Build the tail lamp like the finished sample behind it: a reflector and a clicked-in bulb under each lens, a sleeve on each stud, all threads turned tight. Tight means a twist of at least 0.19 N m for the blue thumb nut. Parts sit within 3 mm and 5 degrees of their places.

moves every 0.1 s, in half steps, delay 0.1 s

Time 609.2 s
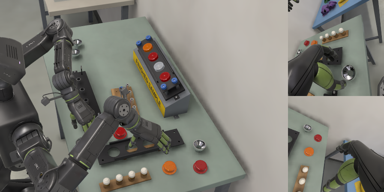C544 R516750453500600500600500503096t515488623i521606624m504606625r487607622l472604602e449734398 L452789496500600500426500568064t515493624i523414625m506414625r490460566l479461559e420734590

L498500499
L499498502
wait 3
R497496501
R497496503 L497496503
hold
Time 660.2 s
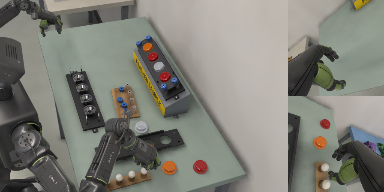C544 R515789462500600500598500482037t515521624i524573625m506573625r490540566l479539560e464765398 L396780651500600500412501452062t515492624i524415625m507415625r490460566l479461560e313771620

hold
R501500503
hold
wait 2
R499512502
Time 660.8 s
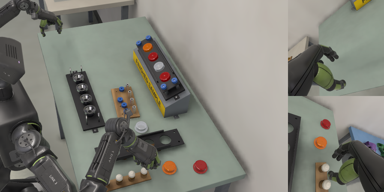C544 R515790462500600500598500482037t515521624i524573625m506573625r490540566l479539560e464765399 L396780651500600500412501452062t515492624i524415625m507415625r490460566l479461560e313771620

R499528504
R499538504
R499540504
R499534502498500499500
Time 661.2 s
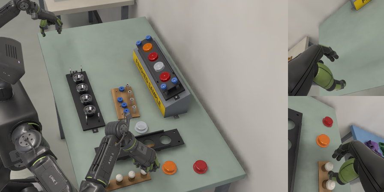C544 R515796463500600500598500482037t515521624i524573625m506573625r490540566l479539560e463766398 L396780651500600500412501452062t515492624i524415625m507415625r490460566l479461560e313771620

R500526500t500506500i500494500m500494500
R502514501t500512500i500488500m500488500
R502506501t500511500i500488500m500488500
Rt500501500i500499500m500499500
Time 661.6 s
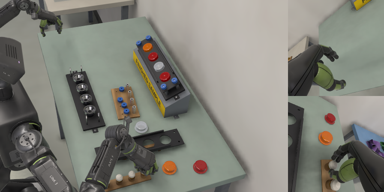C544 R515801463500600500598500482019t515529625i524563626m507563626r490540566l479539560e463766398 L396780651500600500412501452062t515492624i524415625m507415625r490460566l479461560e313771620

Rt501506498i499498499m500499499r500500499l500500499
Rt501513496i499496498m499496498r500500497l501500497
Rt502516495i499493498m499493497
R501496498t501514496i499493498r500500497l501501497
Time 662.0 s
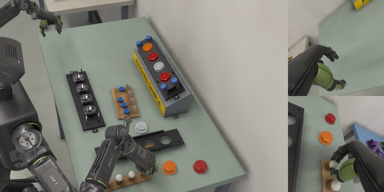C544 R515801463500600500598500482018t515531624i524564625m506564625r490540564l479539558e463766398 L396780651500600500412501452062t515492624i524415625m507415625r490460566l479461560e313771620

R500478500t501514496i499491498m500492497r500500497
R497460510500498500500r500500497l500500498
R486456537500490500500r500500497l500500498
R474460567502480501500i498492497l500500498e534476532
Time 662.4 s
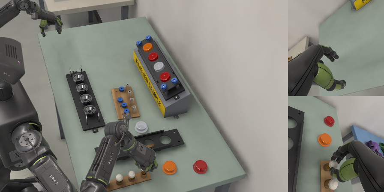C544 R514794467500600500599500485017t515531624i524563625m506563625r490540560l479540554e465765400 L396779651500600500412501452062t515492624i524415625m507415625r490460566l479461560e313771620

R463472587502474501500t501515495r500501497l500501498e539468540
R458484596500470500500
R457490600499468502500
R458492598499470502500r500501498l500501498
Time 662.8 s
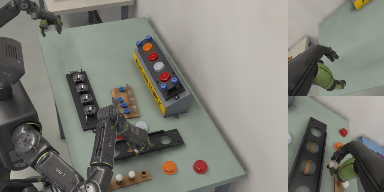C544 R506790484500600500600500503017t515531624i524563625m506563625r490541558l478541552e472760407 L396780651500600500412501452062t515492624i524415625m507415625r490460566l479461560e313771620

R458492598502470501500
R456492597502470501500
R453492594502470501500t501515496r499501499
R449494591500470500500e530470575
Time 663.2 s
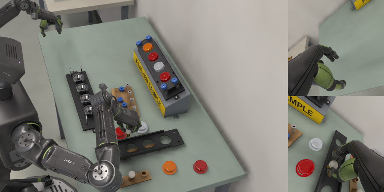C544 R497788505500600500597500526017t515531624i524563625m506563625r490542556l478542551e482754422 L396780651500600500412500452062t515492624i524415625m507415625r490460566l479461560e313771620

R446496590500470500500
R440494588502470501500
R438496587502468501500
R439496585502468501500
